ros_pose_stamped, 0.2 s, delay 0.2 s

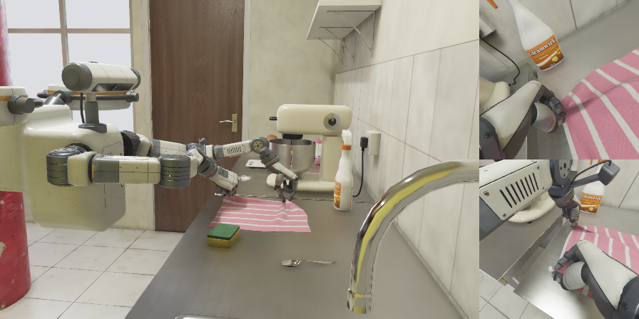R 400 266 942, -8 54 -84, 99 13 -1, 0, tips 16 39 123, 16 55 125, 6 45 64, -10 43 56, -22 42 51. L 613 288 922, 0 -20 -98, -100 -4 1, 0, tips 17 -39 122, 17 -54 122, 6 -43 69, -9 -40 61, -21 -39 55. Camera 610 -1075 1333, -12 97 -19, 99 13 2
right_pose: {position: {x: 0.3997, y: 0.2656, z: 0.9417}, orientation: {x: -0.634, y: -0.719, z: -0.183, w: 0.216}}
right_gripper: {position: 0.0000}
right_thumb: {thumb_x: 0.0158, thumb_y: 0.0394, thumb_z: 0.1232}
right_index: {index_x: 0.0162, index_y: 0.0554, index_z: 0.1247}
right_middle: {middle_x: 0.0062, middle_y: 0.0445, middle_z: 0.0639}
right_ring: {ring_x: -0.0104, ring_y: 0.0431, ring_z: 0.0564}
right_little: {little_x: -0.0222, little_y: 0.0417, little_z: 0.0514}
left_pose: {position: {x: 0.6134, y: 0.2878, z: 0.9222}, orientation: {x: 0.719, y: -0.688, z: 0.068, w: 0.074}}
left_gripper: {position: 0.0000}
left_thumb: {thumb_x: 0.0166, thumb_y: -0.0386, thumb_z: 0.1215}
left_index: {index_x: 0.0172, index_y: -0.0541, index_z: 0.1219}
left_middle: {middle_x: 0.0064, middle_y: -0.0431, middle_z: 0.0691}
left_ring: {ring_x: -0.0094, ring_y: -0.0401, ring_z: 0.0611}
left_little: {little_x: -0.0206, little_y: -0.0395, little_z: 0.0553}

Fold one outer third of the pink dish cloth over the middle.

right_pose: {position: {x: 0.3993, y: 0.2658, z: 0.9414}, orientation: {x: -0.634, y: -0.719, z: -0.183, w: 0.216}}
right_thumb: {thumb_x: 0.0160, thumb_y: 0.0426, thumb_z: 0.1221}
right_index: {index_x: 0.0168, index_y: 0.0507, index_z: 0.1231}
right_middle: {middle_x: 0.0061, middle_y: 0.0446, middle_z: 0.0640}
right_ring: {ring_x: -0.0106, ring_y: 0.0433, ring_z: 0.0561}
right_little: {little_x: -0.0218, little_y: 0.0417, little_z: 0.0517}
left_pose: {position: {x: 0.6086, y: 0.2874, z: 0.9196}, orientation: {x: 0.719, y: -0.687, z: 0.068, w: 0.074}}
left_thumb: {thumb_x: 0.0165, thumb_y: -0.0488, thumb_z: 0.1189}
left_index: {index_x: 0.0174, index_y: -0.0461, index_z: 0.1196}
left_middle: {middle_x: 0.0064, middle_y: -0.0432, middle_z: 0.0643}
left_ring: {ring_x: -0.0096, ring_y: -0.0411, ring_z: 0.0574}
left_little: {little_x: -0.0209, little_y: -0.0405, little_z: 0.0526}
